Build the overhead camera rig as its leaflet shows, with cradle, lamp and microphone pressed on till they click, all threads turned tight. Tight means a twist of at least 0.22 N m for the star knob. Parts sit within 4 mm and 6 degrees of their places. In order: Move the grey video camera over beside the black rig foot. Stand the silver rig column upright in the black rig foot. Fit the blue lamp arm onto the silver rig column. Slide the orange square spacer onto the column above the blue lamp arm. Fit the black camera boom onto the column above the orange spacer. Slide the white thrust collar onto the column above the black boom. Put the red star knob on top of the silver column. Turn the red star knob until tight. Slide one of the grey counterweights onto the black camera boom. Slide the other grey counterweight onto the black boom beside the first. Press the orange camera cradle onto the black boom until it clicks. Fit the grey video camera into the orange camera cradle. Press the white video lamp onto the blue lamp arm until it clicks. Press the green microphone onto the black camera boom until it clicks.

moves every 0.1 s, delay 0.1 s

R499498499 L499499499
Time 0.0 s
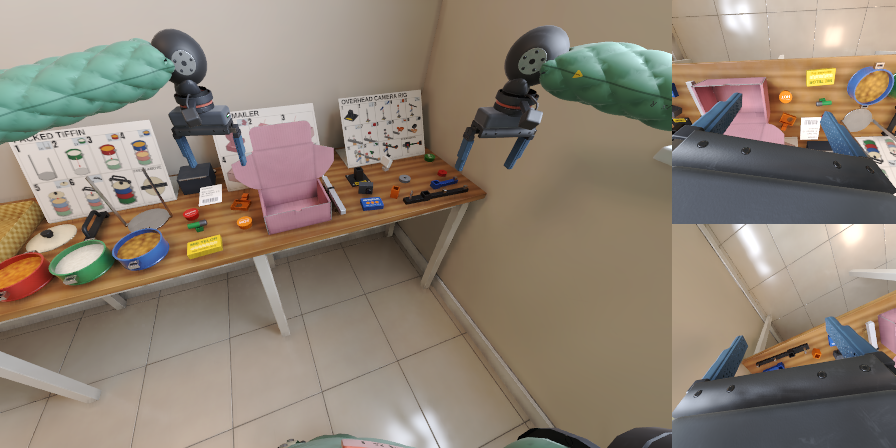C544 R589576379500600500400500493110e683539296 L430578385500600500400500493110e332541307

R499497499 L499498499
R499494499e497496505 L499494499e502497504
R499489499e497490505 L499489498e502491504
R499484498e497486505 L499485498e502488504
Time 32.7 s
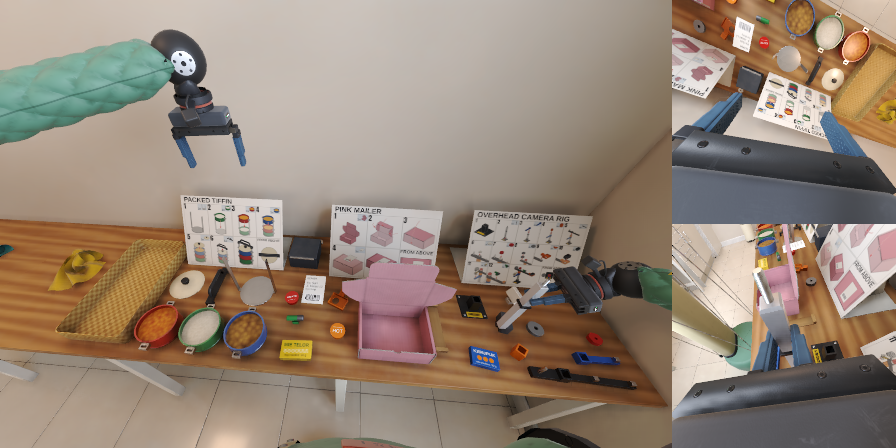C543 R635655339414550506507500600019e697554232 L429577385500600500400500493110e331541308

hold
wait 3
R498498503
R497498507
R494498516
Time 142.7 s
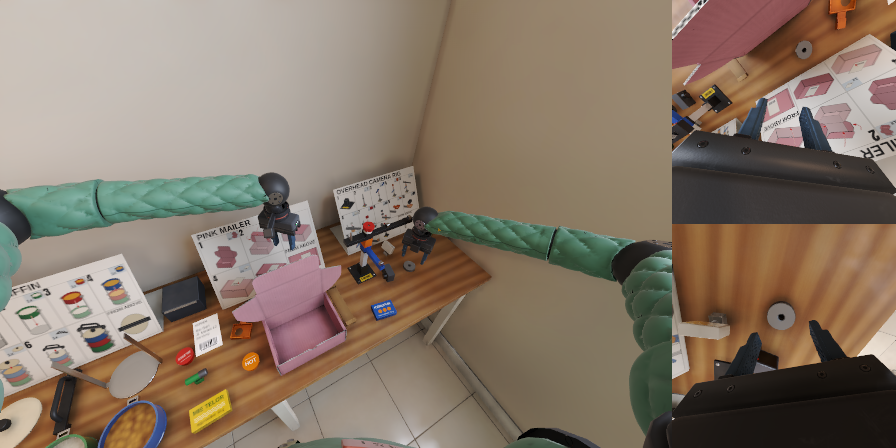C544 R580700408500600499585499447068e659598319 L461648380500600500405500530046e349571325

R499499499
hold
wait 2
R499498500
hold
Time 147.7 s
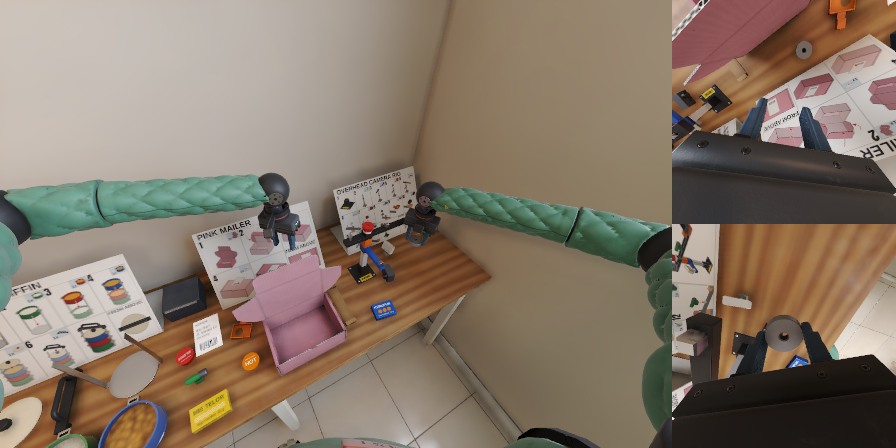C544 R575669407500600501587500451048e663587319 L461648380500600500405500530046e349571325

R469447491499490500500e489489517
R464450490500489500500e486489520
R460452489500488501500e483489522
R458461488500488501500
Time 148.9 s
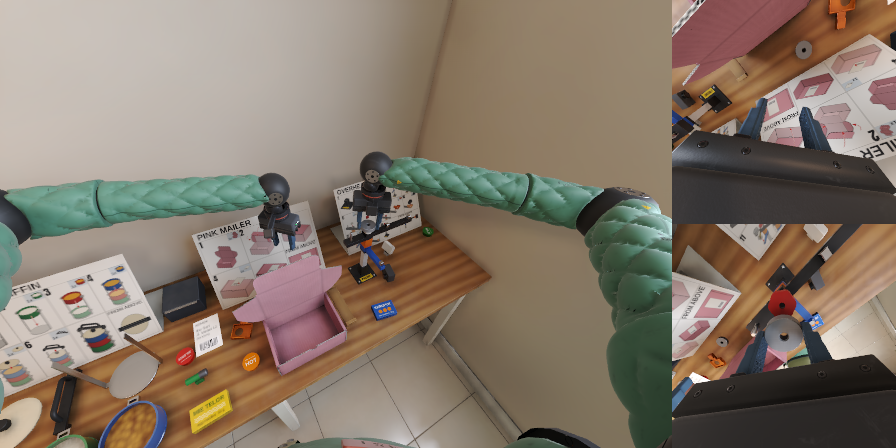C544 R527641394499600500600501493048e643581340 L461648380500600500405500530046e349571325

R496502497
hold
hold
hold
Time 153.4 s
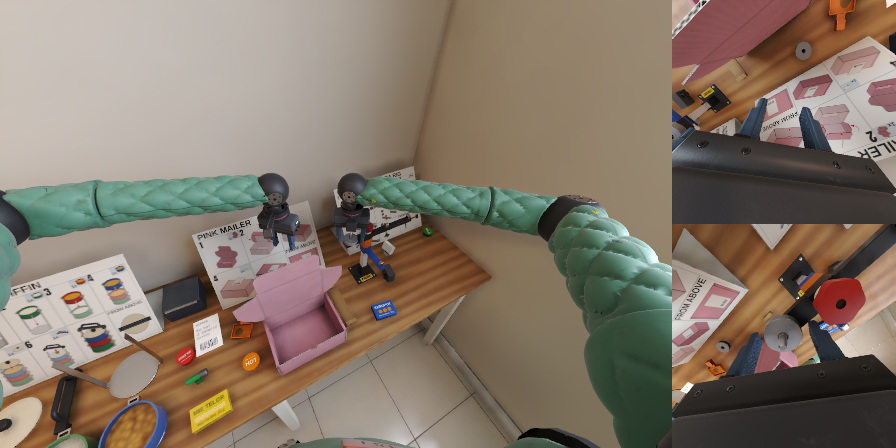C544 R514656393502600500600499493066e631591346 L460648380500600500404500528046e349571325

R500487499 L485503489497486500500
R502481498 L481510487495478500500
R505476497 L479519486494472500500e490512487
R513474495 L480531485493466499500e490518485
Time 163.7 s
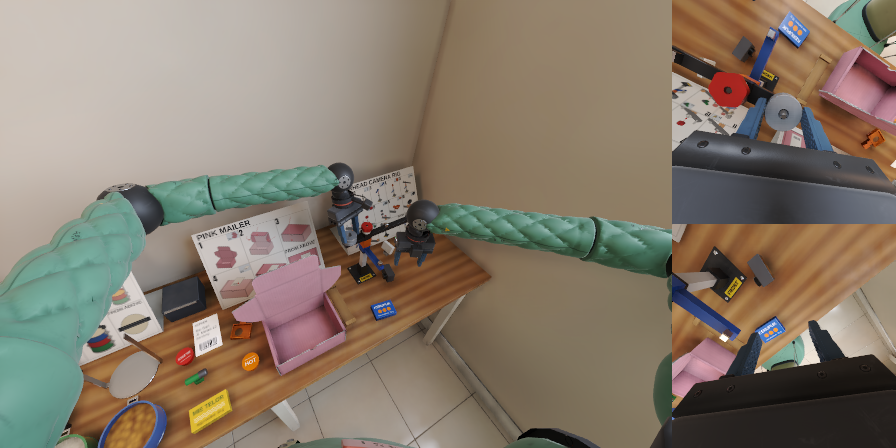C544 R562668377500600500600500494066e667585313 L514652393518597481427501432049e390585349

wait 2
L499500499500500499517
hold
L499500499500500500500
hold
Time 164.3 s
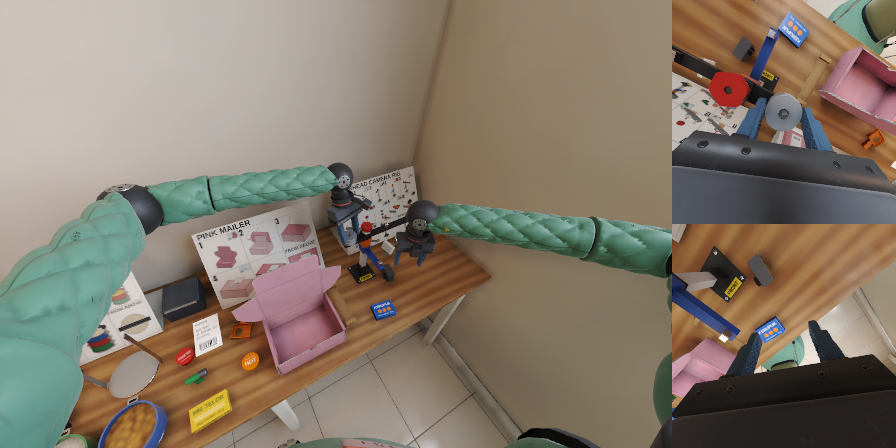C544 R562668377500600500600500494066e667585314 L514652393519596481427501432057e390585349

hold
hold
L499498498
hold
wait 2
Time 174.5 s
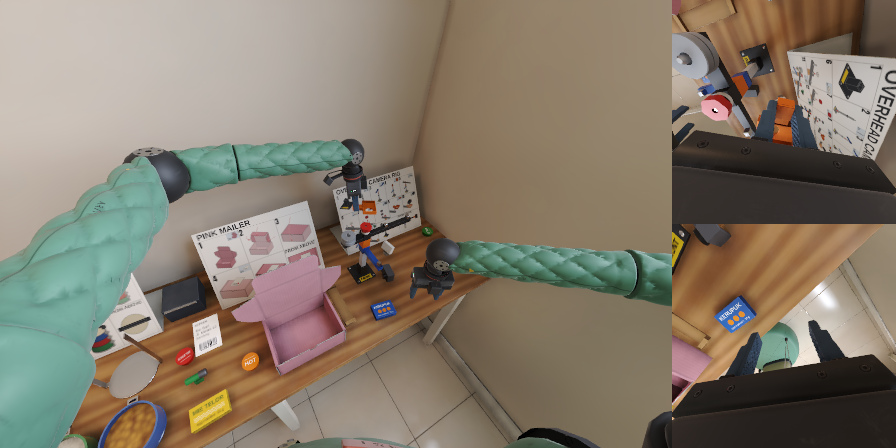C544 R573683355500600500600500494066e677586297 L523646425514599500498500600021e407569358

L563491496500482499500
L561491496501482500500
L558492496501483500500e562501504
L551494496501485499500
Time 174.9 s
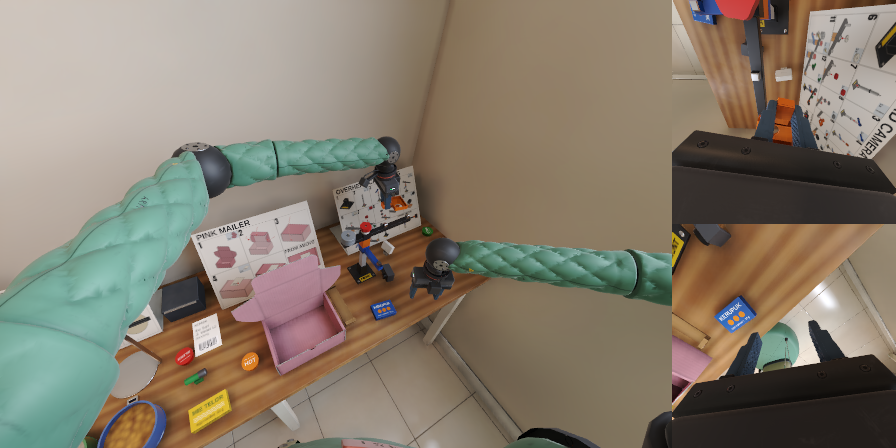C544 R573683355500600500600500494066e677586297 L550642424514599504471501596021e429568361

L541495497501487499500
L530498497500490500500
L519499498500494500500
L510500499
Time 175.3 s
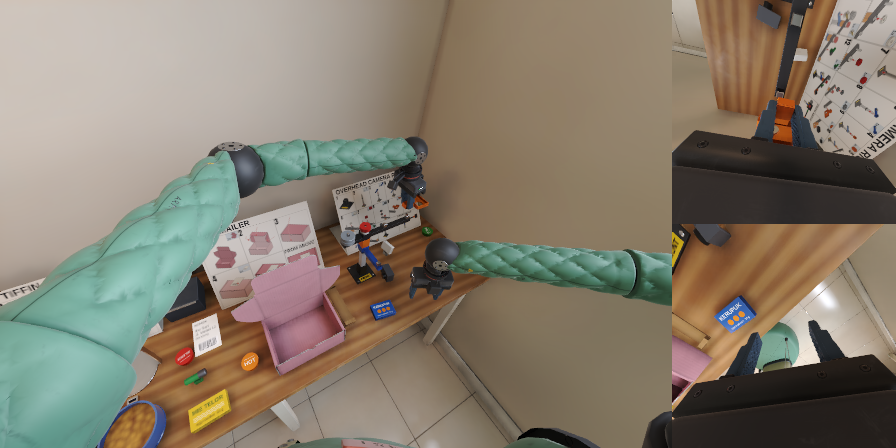C544 R572683355500600500600500494066e676586298 L567642423513599506455501589021e446568362

L503500499501499499500
hold
hold
hold
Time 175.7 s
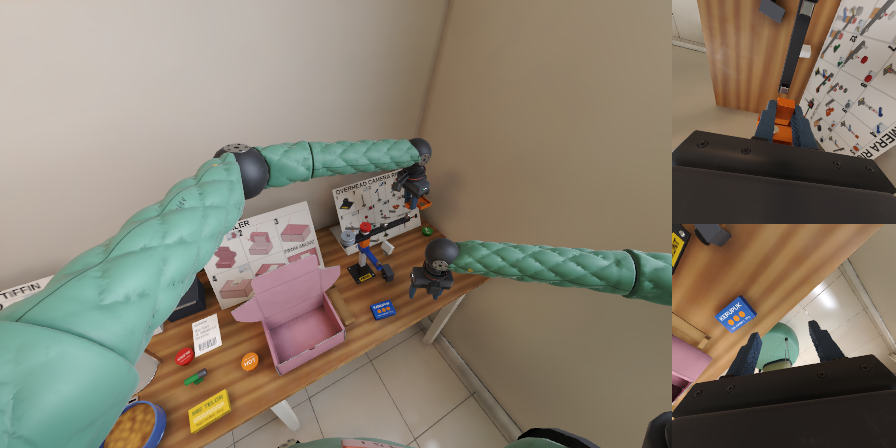C544 R572683355500600500600500494066e676586298 L569643423514599507453500588021e449569361

L500498498
hold
hold
hold
hold
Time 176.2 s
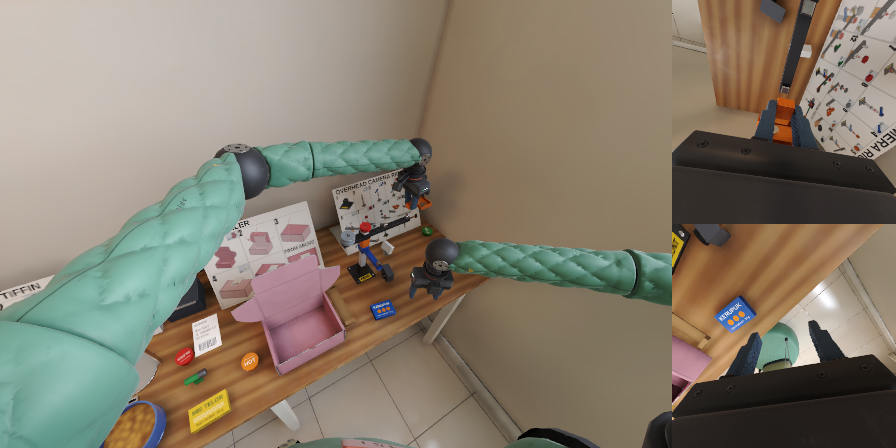C544 R572683355500600500600500494066e676586297 L569643423514599507454500589021e449569361

hold
L498498498
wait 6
L499499499
L498501499
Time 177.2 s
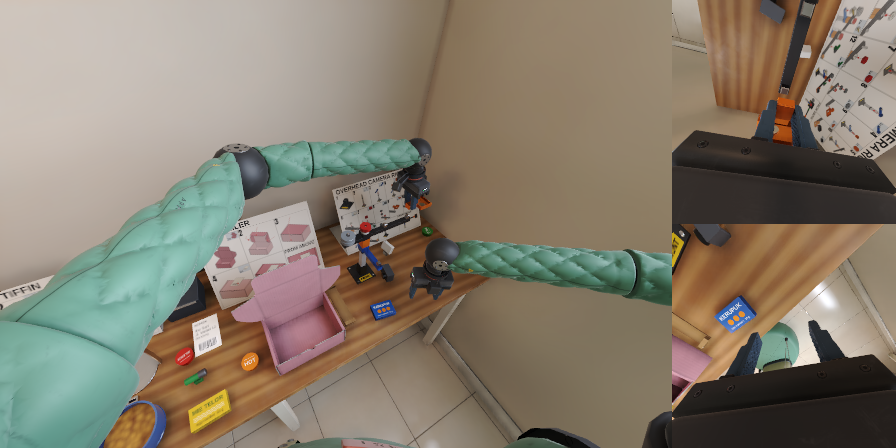C544 R572683355500600500600500494066e676586298 L569643423514599507454500589021e449569361

L498506498
L498510497e511509498
L499511497e510509497
L499510498e511512497
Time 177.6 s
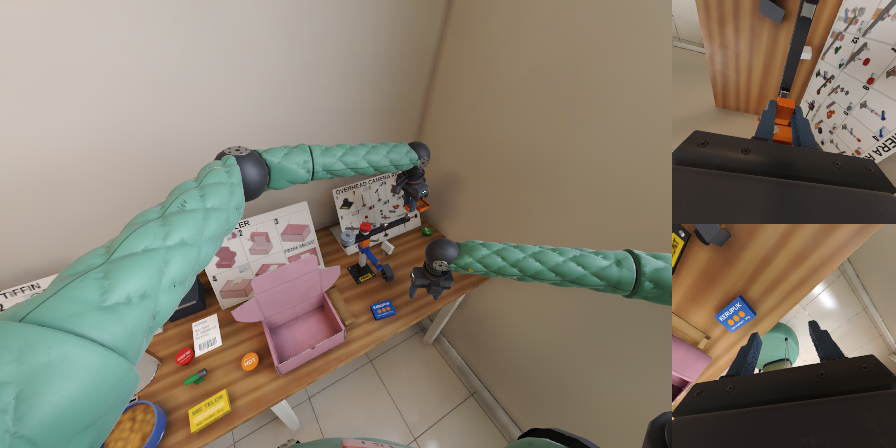C544 R572683355500600500600500494066e676586298 L569646423514599507454500589021e449570361

L499508498500501499500e511510498
L498505499e509507498
L498503499501500500500e510507498
L499503499e513509498
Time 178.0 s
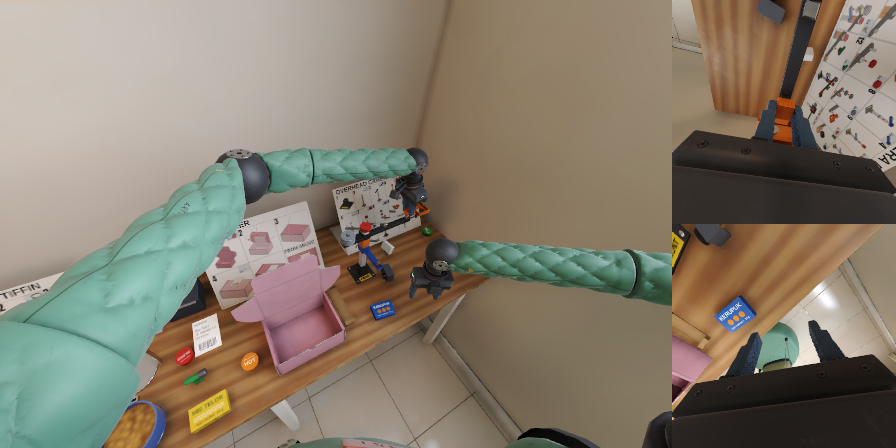C544 R572683355500600500600500494066e676586297 L568650423515599507454501589021e449572361

L500503499
L499503499
L498503499
L499503499
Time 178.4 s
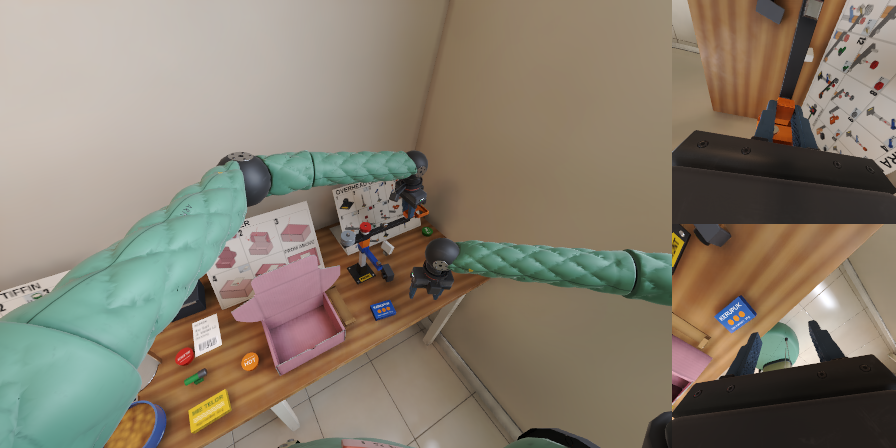C544 R572683355500600500600500494066e676586298 L569652423514599507454500589021e449573361

hold
L499500498
hold
hold
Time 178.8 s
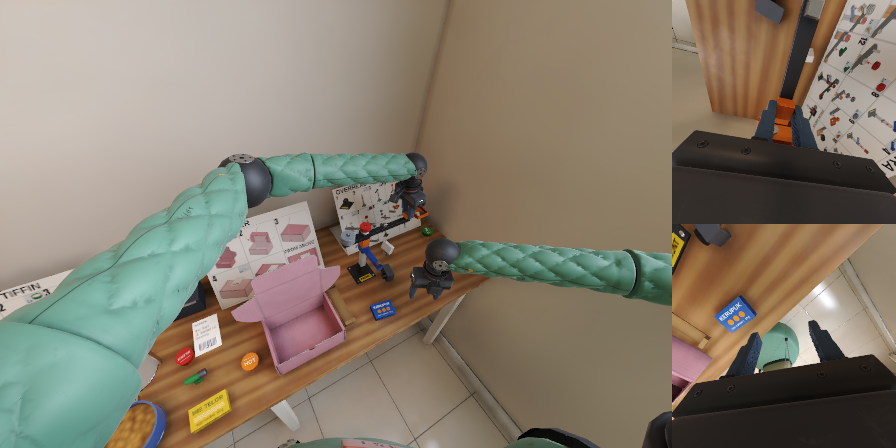C544 R572683355500600500600500494066e676586298 L569654423514599507454500589021e449574361

hold
L499499499
L500500500
L501501501499499501500
L501502501499499502500
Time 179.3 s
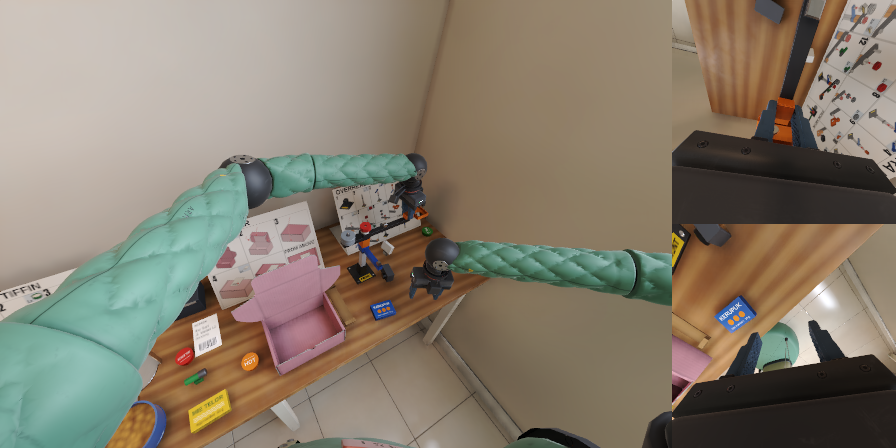C544 R572683355500600500600500494066e676586298 L569654423514599507454500589021e450575361

L502503501
L501503501500499501500
L501503501500499501500
L500504500
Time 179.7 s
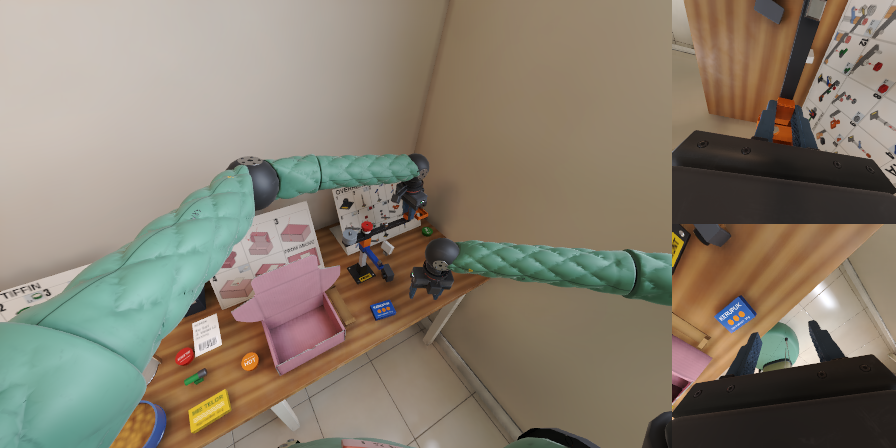C544 R572683355500600500600500494066e676586298 L570656424511599506453500588021e454575360

L500505500500500500500
L500507500
L500508500500500500500
L500509500
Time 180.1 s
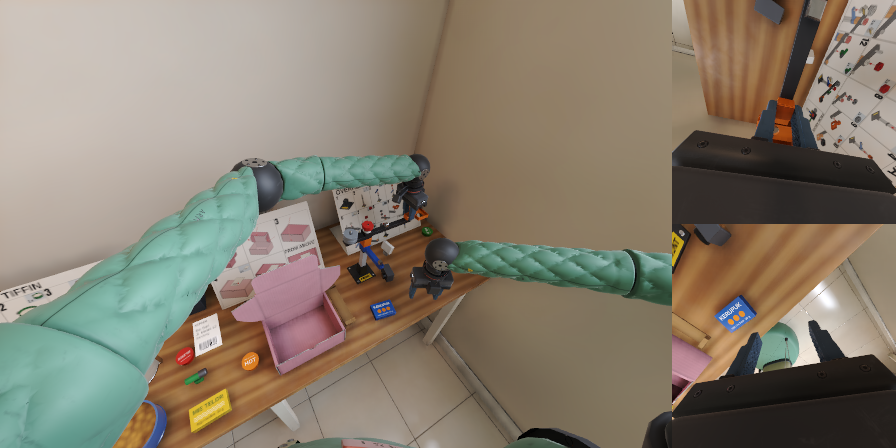C544 R572683356500600500600500494066e676586298 L570657425510599505453501588021e456576360

L500510500
L500510500500500500500
hold
hold
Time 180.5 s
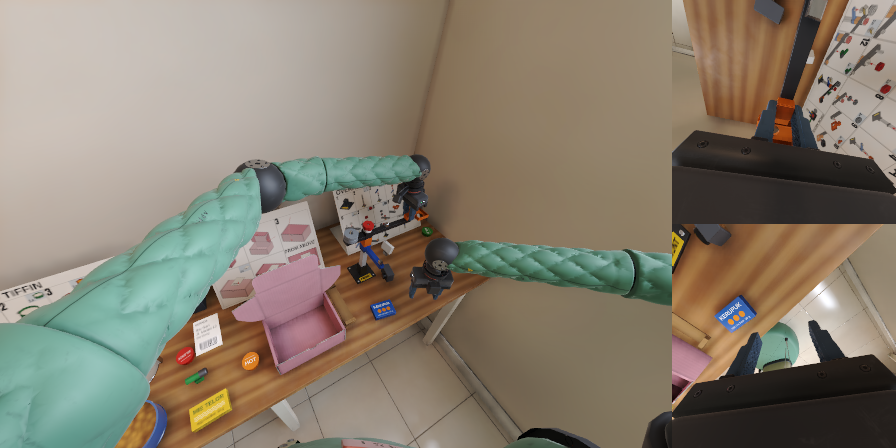C544 R573683356500600500600500494066e676586299 L571657426510599505453501588021e458577360

hold
L499507498
L499505498
L498501498501500499500
L496497497502500498500
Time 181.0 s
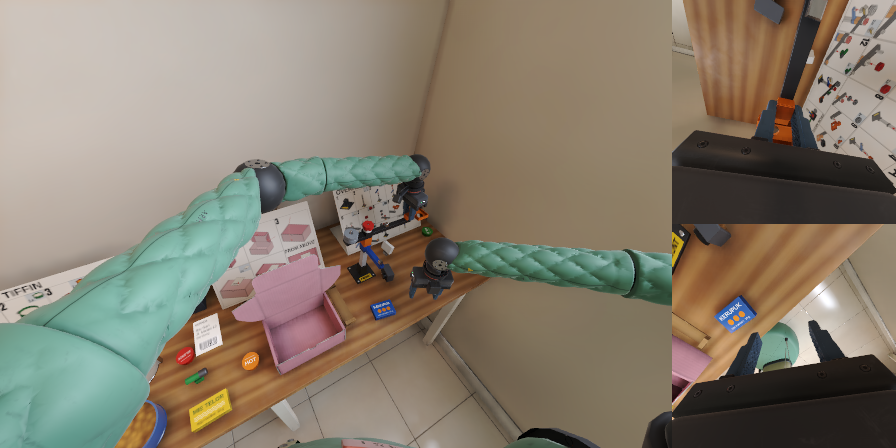C544 R573683356500600500600500494066e676586299 L571657426510599505453501588021e458577360

L495494496502500498500
L494493495502500497500
L494491496
L496492497501501498500e503499500
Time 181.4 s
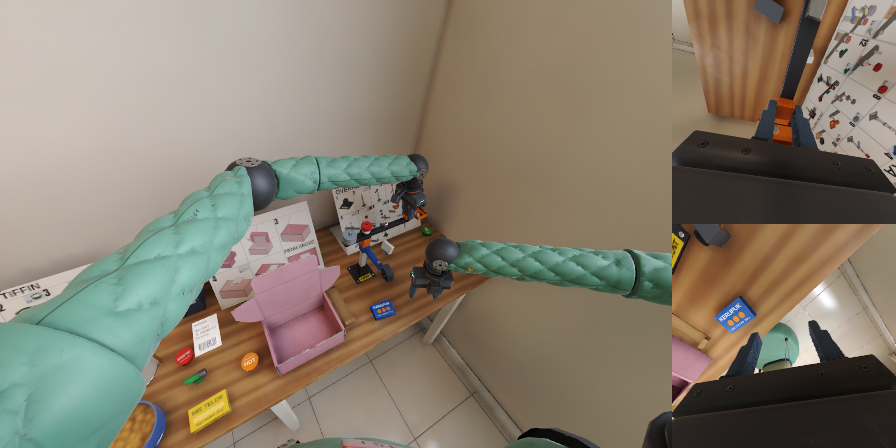C544 R572683355500600500600500494066e676586297 L569656424513599507452500588021e452576360

L498493497
hold
hold
L499495499
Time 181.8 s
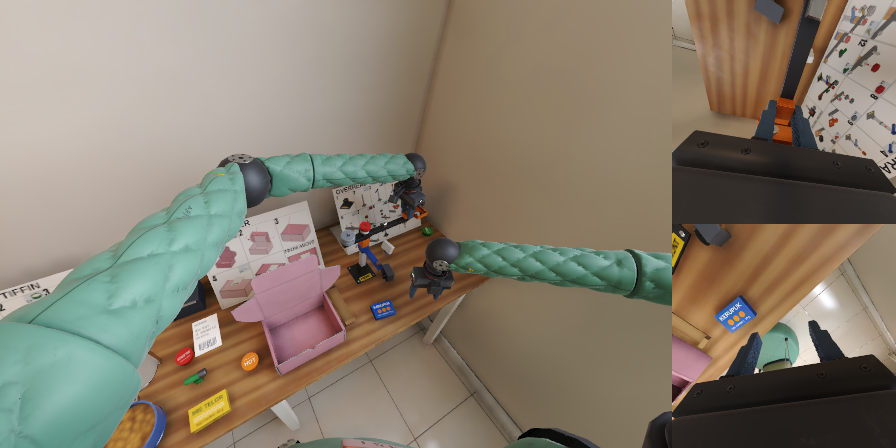C544 R573682355500600500600500494066e676586297 L568654423515599507453500588021e449574360

hold
hold
L499496499
L499497499500500501516
hold
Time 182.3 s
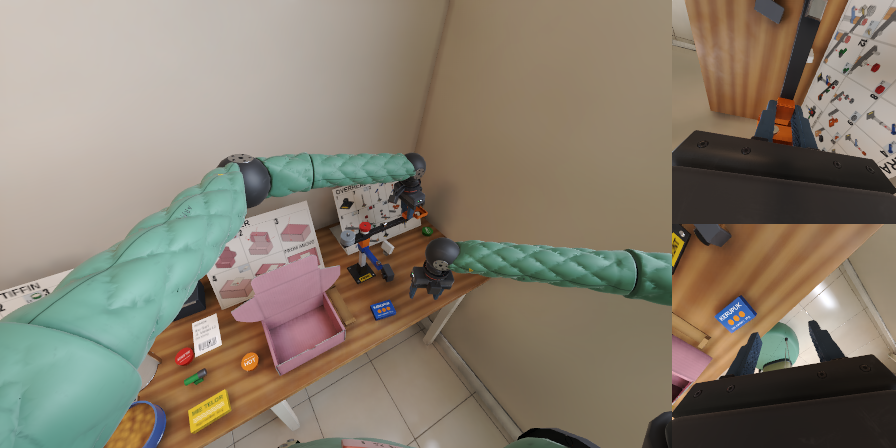C544 R572683355500600500600500494066e676586297 L568654423515599507453500588021e449574360

hold
L498498499500500500500
hold
hold
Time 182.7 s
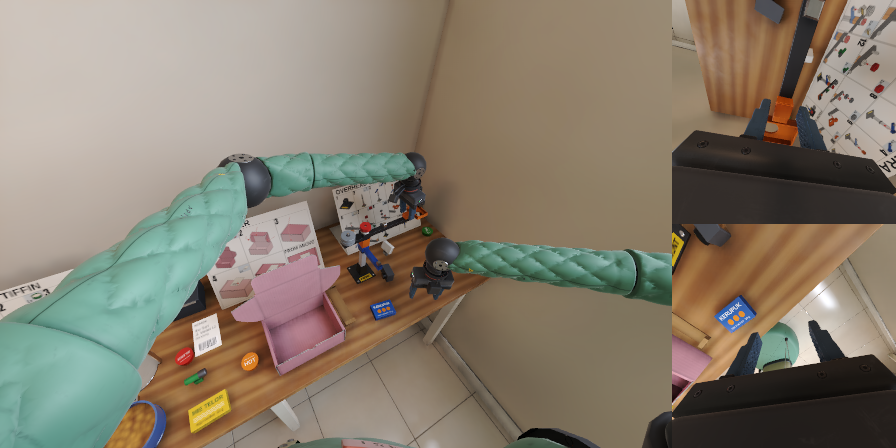C544 R572683355500600500600500494066e676586298 L568654424515599507453500588037e449574361

L499499498
hold
hold
R499499500500501501500 L499497499
R499500503498503501510 L498495499
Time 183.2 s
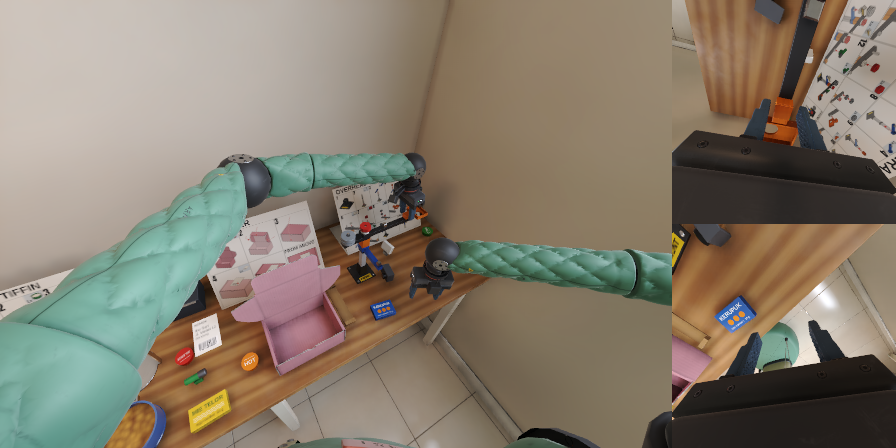C544 R572683355500600500600500494066e676586297 L568654423514599507453500588037e449574361

R499502508495507501500 L497490498
R498505514493512502500 L496486497
R498508520489518503500 L491481496
R497509526486523505500 L484477493500500501500
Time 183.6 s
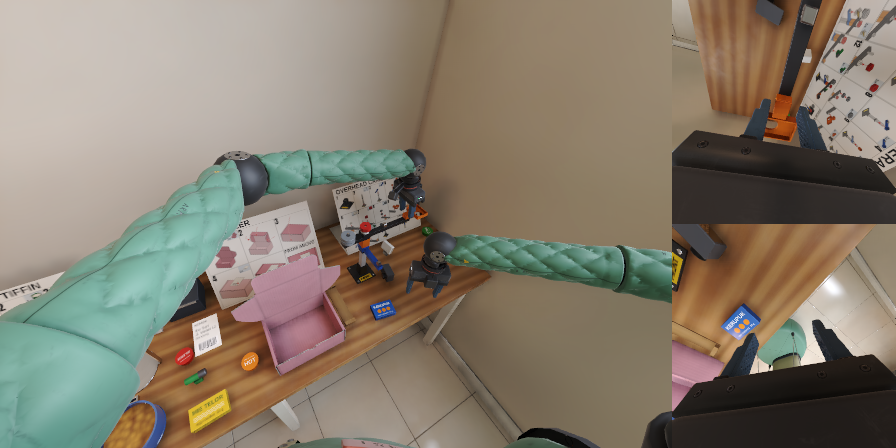C544 R572685360496600491598502480076e674587300 L567650423515599507453500588037e448573361

R496511533484528507500 L473473490499500502500
R495512537483530509500e481516520 L464471486e472485502
R494512538484531512500 L455472483499500502500e464483501
R493511541485532514500 L448472480498500503500e457485498
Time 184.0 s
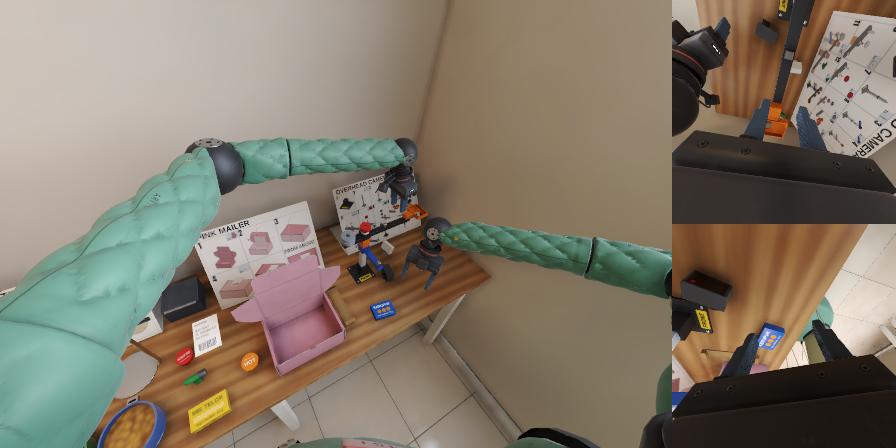C544 R570691375477593472580502440076e668593306 L554639418512599507453500588037e435566362

R493512538487530514500 L446478478498500503500e457490496
R493512538489529515500 L443481478498500503500e453490493
R492512532492525514500 L444492478498500503500e456498491
R493511527494520511500 L445501479498500503500e459501490
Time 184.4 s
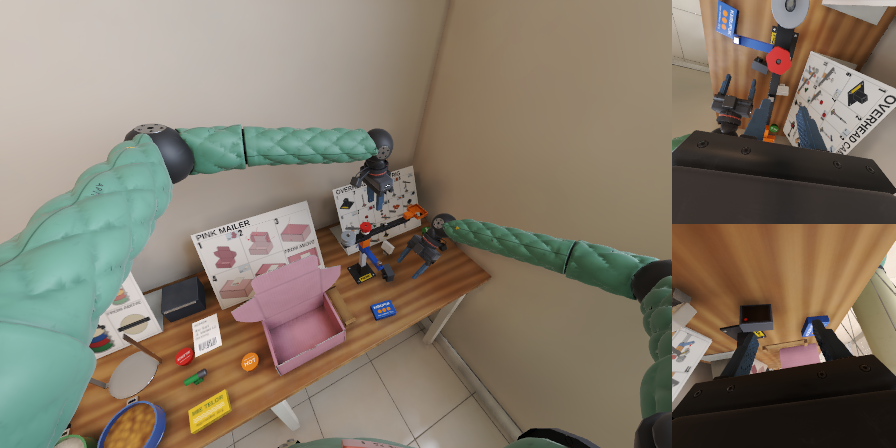C544 R568696393445579473546501411076e663601309 L531630410508600505453499588037e413558359

R493509519497514508500 L445513479498500503500e460507488
R494507509499509505500 L446522480498500503500e463513487
R496503504500505502500 L447527480498500503500e465514486
R496502500 L448532480498500503500e466515485
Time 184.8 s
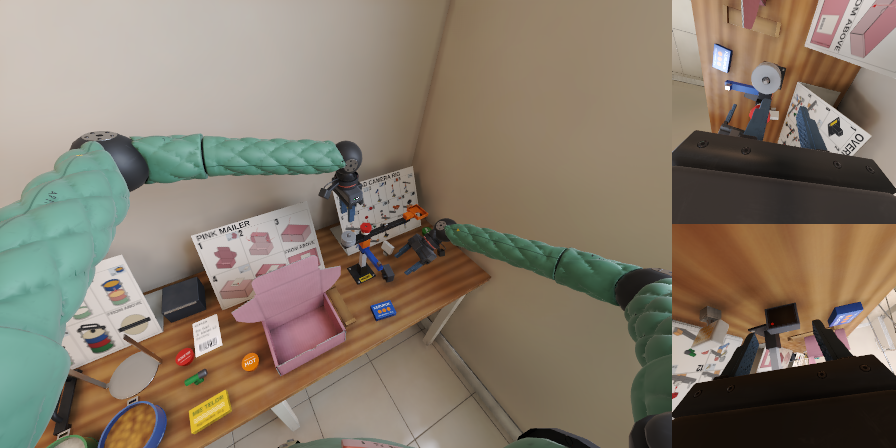C544 R566701400432571481528500404076e660608309 L508638401504600503453499588037e392559353

R498499499 L453535483498500502500e472517486
R499499498500500500500 L459537485498500502500e477519487
L470536488499500502500
L478535491
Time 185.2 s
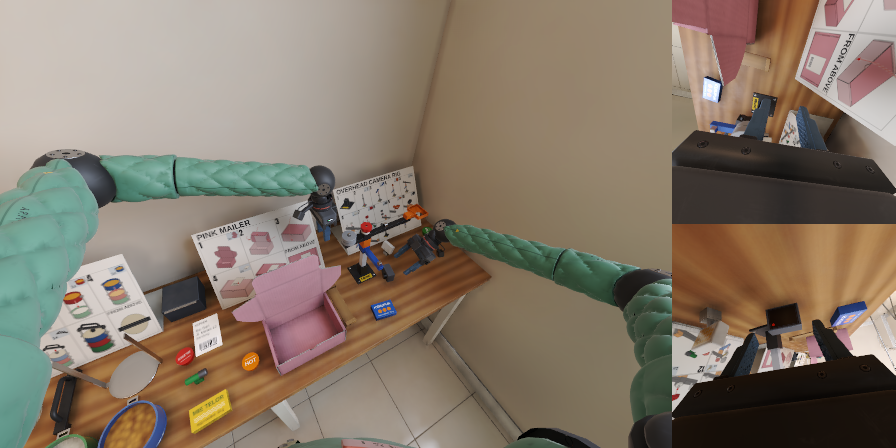C544 R566701401432571481527500404076e660609310 L490654395501600501453500588037e377565346

L487530494499500501500
L494523497
L498515498
L499507499
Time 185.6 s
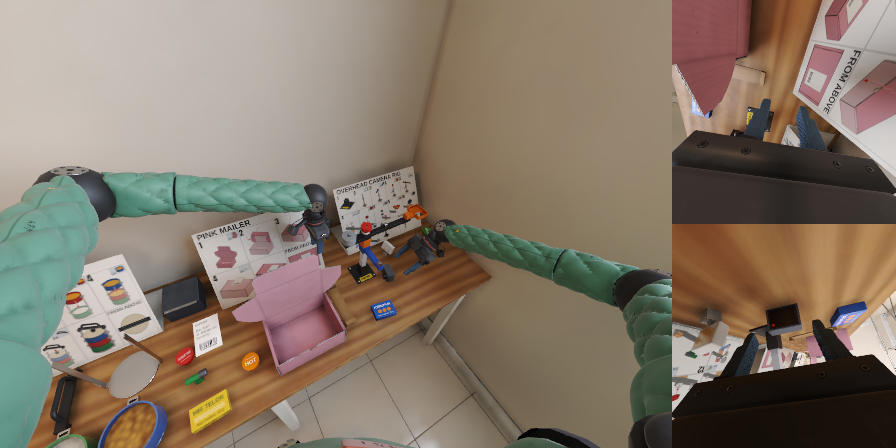C544 R566701400432571481527500404076e660609309 L485666393500600500453500588037e374572344

hold
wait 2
L499499499
hold
hold
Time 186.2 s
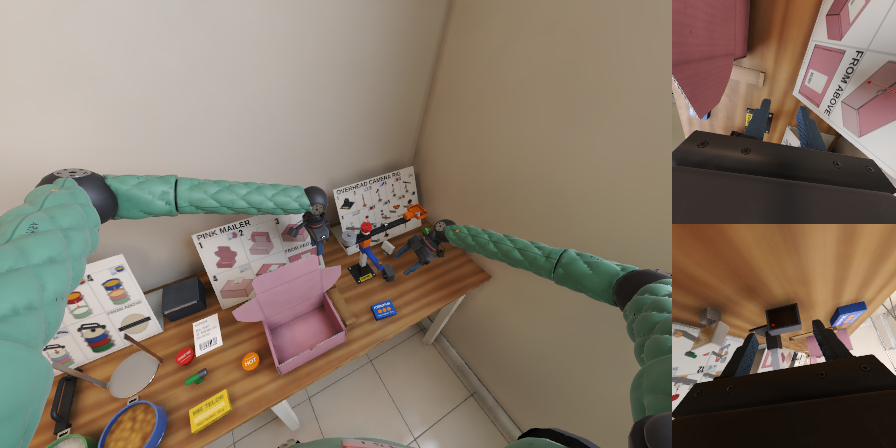C544 R566701400432571481527500404076e660609310 L485668393500600500453500588037e374573344

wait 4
L500499498
hold
L499499499
Le505499503
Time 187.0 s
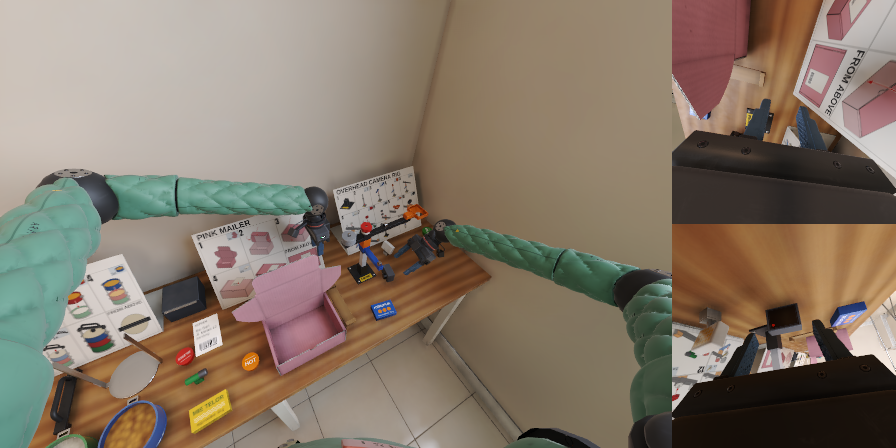C544 R566701400432571481527500404076e660609310 L485668393500600500453500588037e375573344

hold
hold
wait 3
R498499499
R497500499
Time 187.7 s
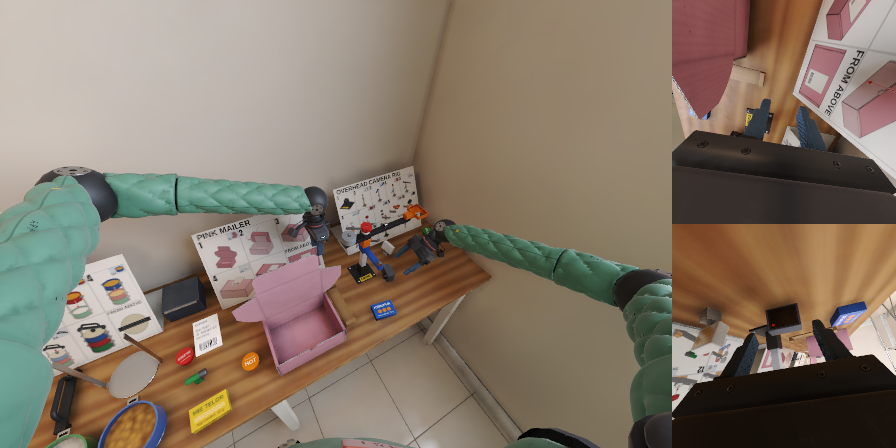C544 R566701400432571481527500404076e660609310 L485668393500600500453500588037e375572344

R494503498
R491506497
R487510496
R485512496
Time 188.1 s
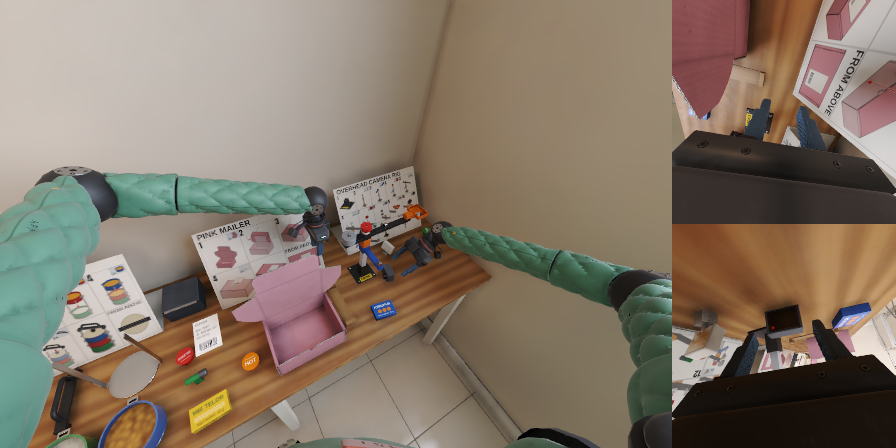C544 R563703400432571481527500404076e659610310 L485668393500600500453500588037e375572344

R485512496
R487510496
R491507496
R493504497
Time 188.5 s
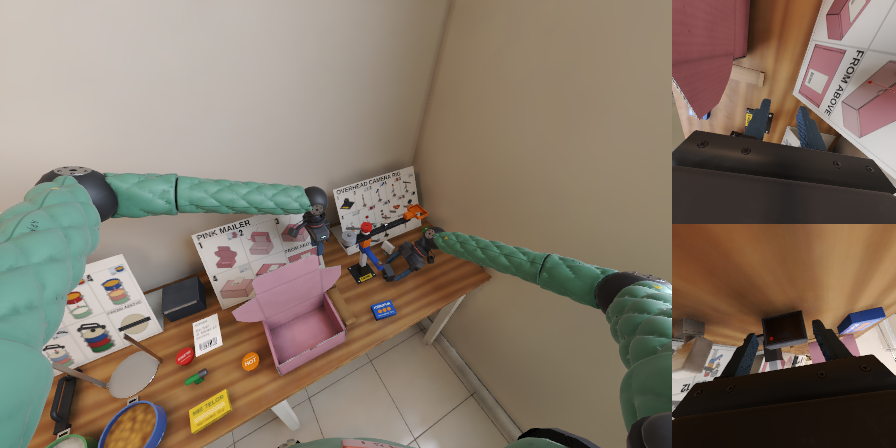C544 R557709398432570481527500404076e656614311 L485668393500600500453500588037e375572344

R496502498
R497501499
hold
R499498498
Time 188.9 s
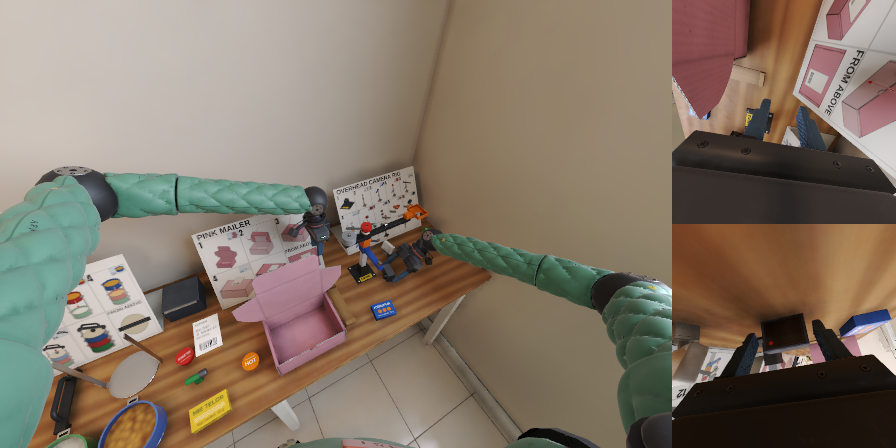C544 R556711398432571481527500404076e654615312 L485668393500600500453500588037e375572344

R500498498500500500460
R499498499500500500460
R499498499500500500460
R499498499500500500460
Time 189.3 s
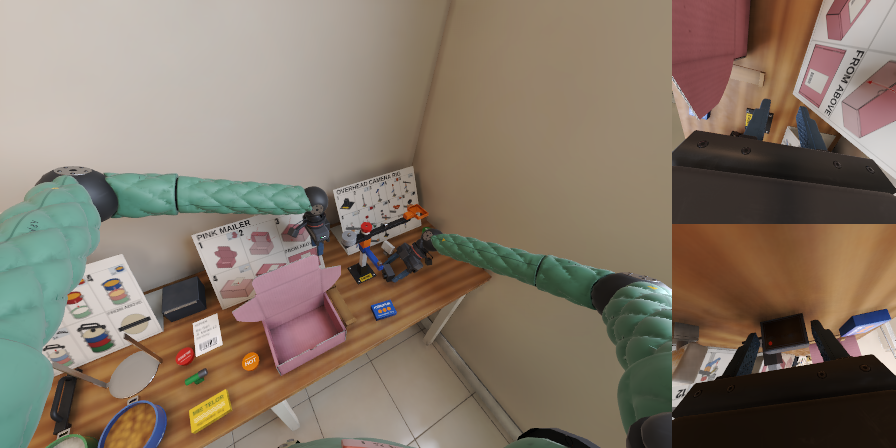C544 R556711398432570481527500404061e655615312 L485668393500600500453500588037e375572344

R499498499500500500490
R499498499500500500490
R499498499500500500490
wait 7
R499498499
hold
hold
R499496499
R499494499
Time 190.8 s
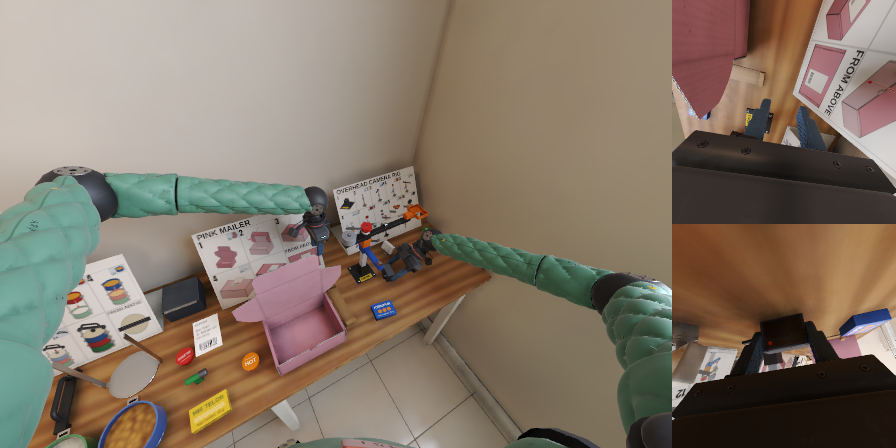C544 R556710398432570481527500404057e654615312 L485668393500600500453500588037e375572344

R501490499501499498500
R503484499502499495500
R506474500503499490500
R509466500505498484500
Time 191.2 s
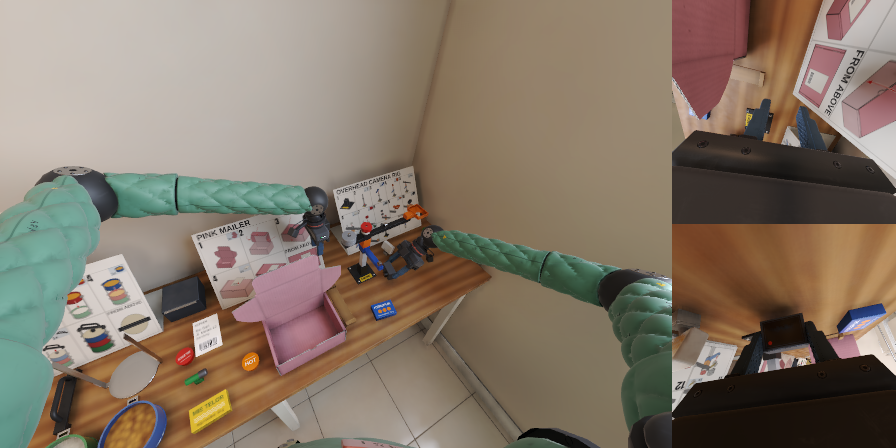C544 R556707398434573481528500404057e656612312 L485668393500600500453500588037e375572344

R514458501507496477500
R518453501509496471500
R520448502511496467500
R523444503513495464500
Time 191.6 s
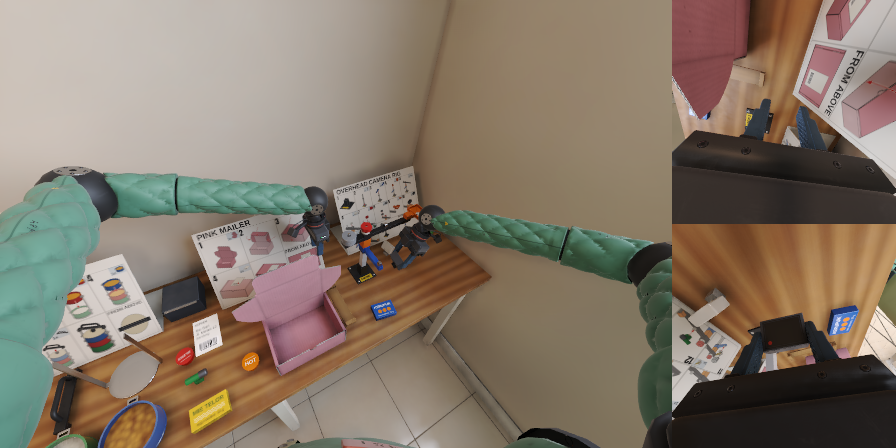C544 R563688399467594490533501405057e662595315 L485668393500600500453500588037e375572344

R524442504514494463500
R524443503514495463500
R524441504515495463500e487473523
R522442504515496465500e484475524
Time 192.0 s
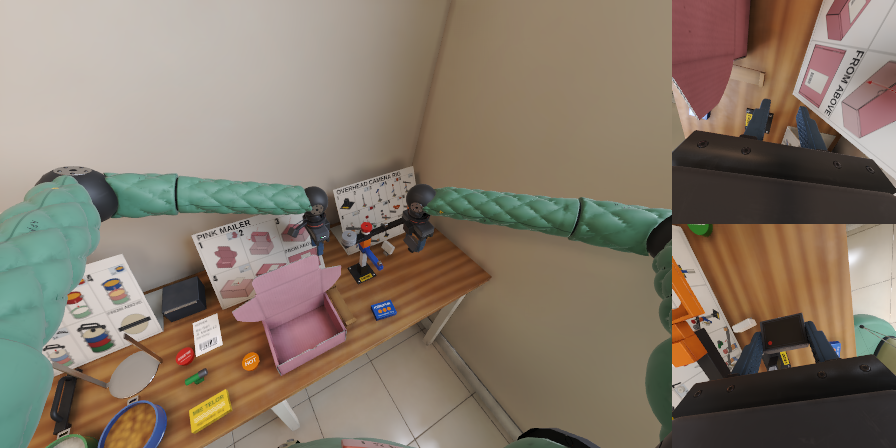C544 R574664401521597511541501409057e663580321 L485668393500600500453500588037e375572344

R518450503513497470500e485479521
R515457502512497473500
R511470501509497480500
R506482500505498487500
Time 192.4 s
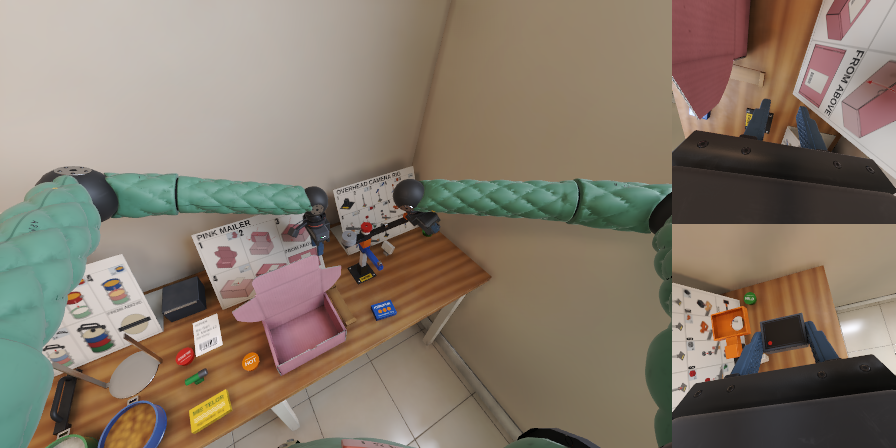C544 R582644402557576530546501411057e659569328 L485668393500600500453500588037e375572344

R503490499503499493500
R501496499501500496500
hold
hold
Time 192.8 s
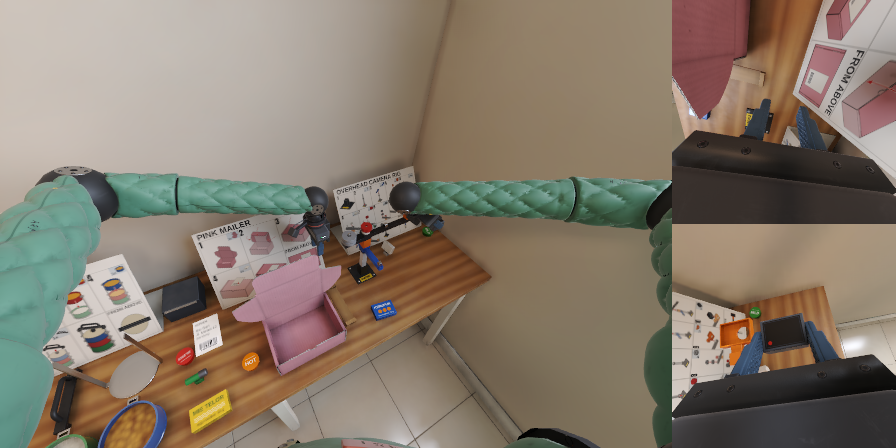C544 R584641403564569534547500412057e658567329 L485668393500600500453500588037e375572344

hold
hold
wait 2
R498498503
R497498508499500501500
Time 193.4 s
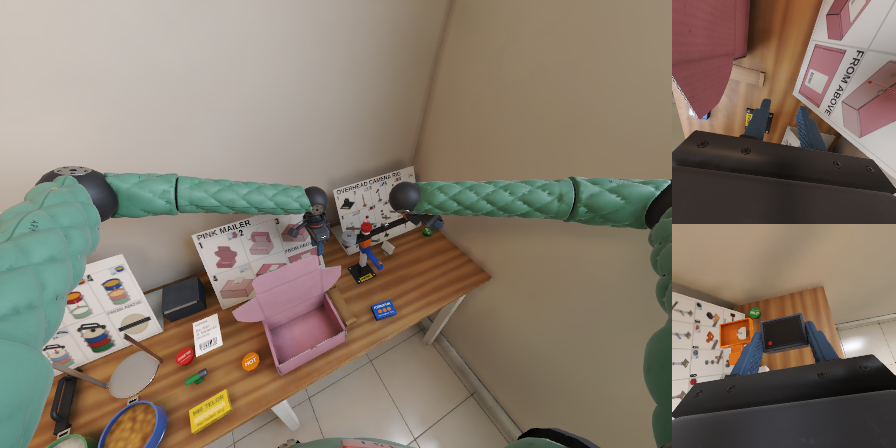C544 R584641403564569534547500412057e658568330 L485668393500600500453500588037e375572344

R496498518497500502500
R495499527495499502500
R494499532494499502500e480499519
R494499533495500502500e478499520
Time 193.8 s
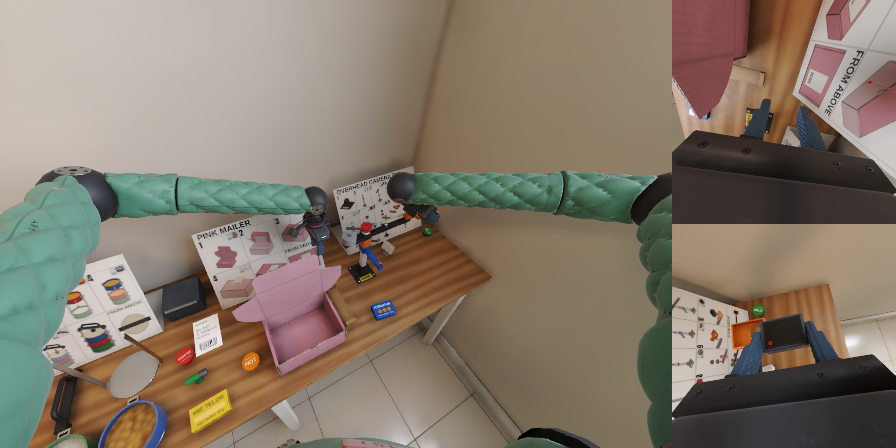C544 R582641413562573530548496412057e654568333 L485668393500600500453500588037e375572344

R494498533495500503500e478501519
R494499529495499503500e478503518
R496502520
R498505510499500501500
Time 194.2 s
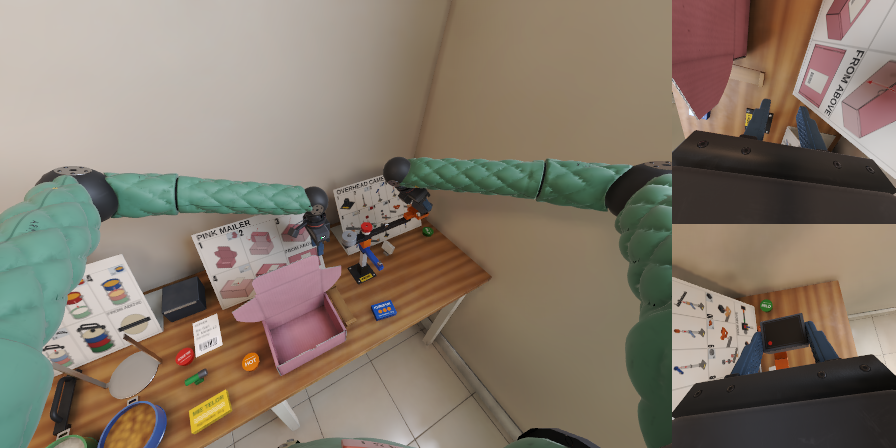C544 R581642426559577524548490413057e648567339 L485668393500600500453500588037e375572344

R499506503
R498506500
R499505499
R499503499
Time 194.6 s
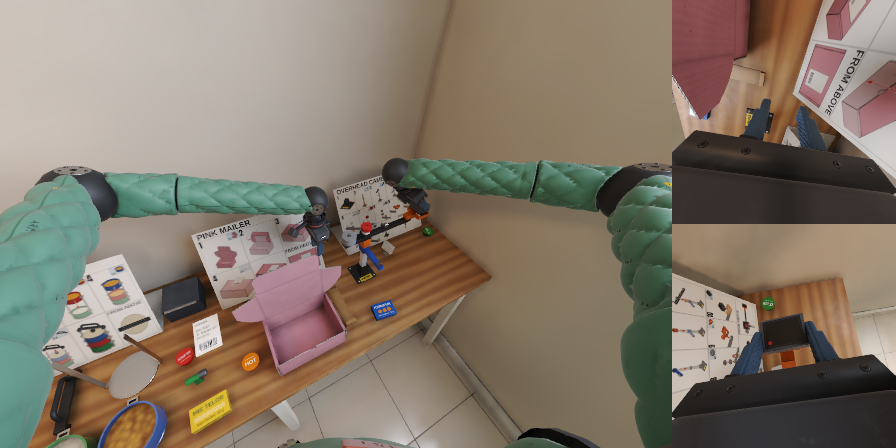C544 R580646428558578523548490413057e645568340 L485668393500600500453500588037e375572344

R499501499
R499500500
R500499501
R500499502
